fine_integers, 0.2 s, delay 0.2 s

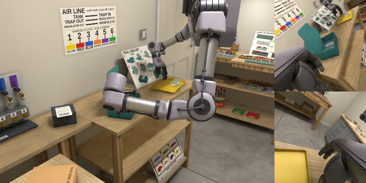R 216 -456 112, 0 1 -100, -49 87 0, 83, tips 15 -2 125, 25 96 125, 5 96 125, -11 40 66, -27 38 59. L 391 209 163, 4 -14 -99, -29 95 -14, 31, tips 15 -23 125, 23 -70 126, 5 -70 125, -11 -40 66, -27 -38 59. Base. Camera 186 1119 638, 12 -92 -38, -99 -13 0
21607,-45621,11172,-7957,30333,77,8298,1504,-217,12459,2499,9586,12526,500,9575,12520,-1133,4030,6583,-2711,3790,5936,39077,20913,16283,-4615,30793,-2217,3148,1474,-2328,12470,2251,-6972,12556,500,-6979,12516,-1132,-4024,6579,-2710,-3785,5905,0,0,0

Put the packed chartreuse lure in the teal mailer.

15267,-53505,10467,-14043,28132,-91,8317,1494,-218,12456,2496,9602,12524,500,9591,12520,-1158,4078,6540,-2738,3784,5944,39082,20908,16282,-4614,30789,-2199,3146,1465,-2337,12470,2203,-6981,12553,500,-6983,12513,-1141,-4022,6588,-2725,-3808,5905,0,0,0
